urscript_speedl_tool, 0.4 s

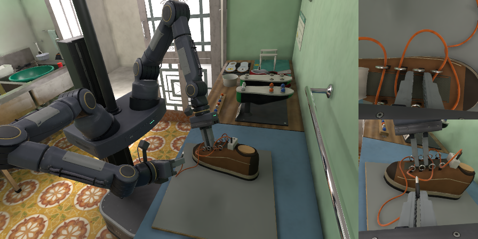R -56 532 577, 66 36 66, 74 -42 -52, 5. L 61 563 697, 14 85 -51, -74 43 51, 14. Base. Camera 672, -6 53 85, 99 11 0

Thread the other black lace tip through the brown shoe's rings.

speedl(in_tool([0.065, 0.022, 0.181, 0.00, -0.35, -0.03]), a=5) # right
rq_move(255) # right
speedl(in_tool([0.000, 0.000, 0.000, 0.00, 0.00, 0.00]), a=5) # left
rq_move(222) # left
set_base([0.000, 0.000, 0.000])
